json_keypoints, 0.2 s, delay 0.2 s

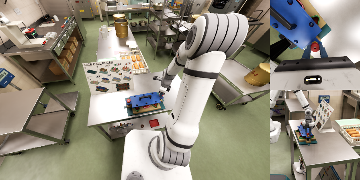R 463 -45 107, 0 0 -100, 91 -42 0, 29. Camera -1 154 735, 62 3 -78, 5 -100 0
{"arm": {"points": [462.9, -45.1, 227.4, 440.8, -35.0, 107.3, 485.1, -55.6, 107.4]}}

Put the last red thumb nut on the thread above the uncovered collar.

{"arm": {"points": [462.1, -45.2, 225.2, 457.4, -24.5, 105.2, 466.6, -66.2, 105.2]}}
